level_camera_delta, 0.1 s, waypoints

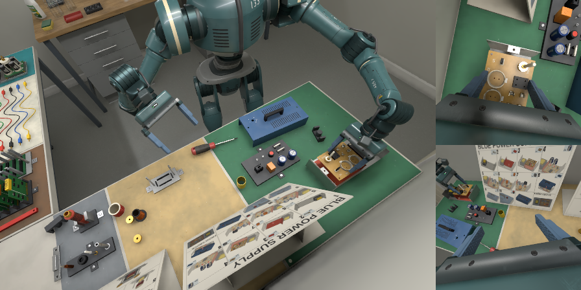R -155 488 337, 61 64 -47, -60 -1 -80, 110. L 364 667 327, -34 92 -19, -49 0 87, 84. Base. Camera 747, -8 85 52, 100 9 0

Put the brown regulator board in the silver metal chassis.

R500500500500500500500 L500520499502498500490 B500500500
